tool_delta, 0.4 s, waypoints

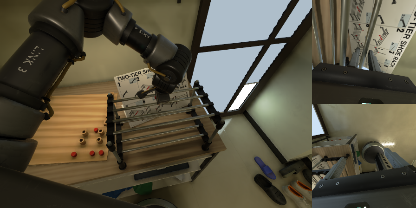R 482 312 154, 0 100 0, 34 0 -94, 110. L 9 461 453, -11 85 51, -18 -52 83, 24. Head 13 49. Camera 706, 0 76 65, 100 0 0

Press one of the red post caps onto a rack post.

R500500500 L503501477500500500516
